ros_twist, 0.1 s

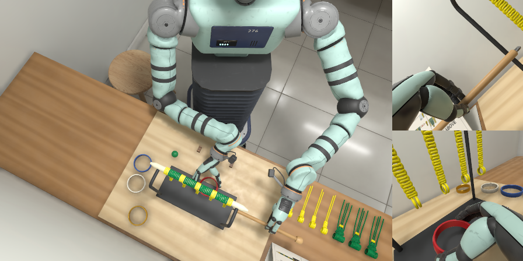R 546 -90 869, 80 17 -58, 12 -99 -11, 65, tips 13 1 104, 18 78 105, 3 80 105. L 674 106 936, 50 -23 -83, -76 34 -55, 7, tips 13 -31 104, 18 -50 106, 4 -51 105. Base. Camera 659 -131 1895, -30 -1 -95, -1 100 0

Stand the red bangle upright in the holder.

right_twist: {linear: {x: -0.007, y: 0.021, z: 0.033}, angular: {x: 0.58, y: -0.23, z: -0.04}}
right_gripper: {position: 0.050}
right_thumb: {thumb_x: 0.000, thumb_y: 0.000, thumb_z: 0.000}
right_index: {index_x: 0.000, index_y: 0.000, index_z: 0.000}
right_middle: {middle_x: 0.000, middle_y: 0.000, middle_z: 0.000}
left_twist: {linear: {x: 0.000, y: 0.000, z: 0.000}, angular: {x: 0.00, y: 0.00, z: 0.00}}
left_gripper: {position: 0.000}
left_thumb: {thumb_x: 0.000, thumb_y: 0.000, thumb_z: 0.000}
left_index: {index_x: 0.000, index_y: 0.000, index_z: 0.000}
left_middle: {middle_x: 0.000, middle_y: 0.000, middle_z: 0.000}
cmd_vel: {linear: {x: 0.000, y: 0.000}, angular: {z: 0.00}}
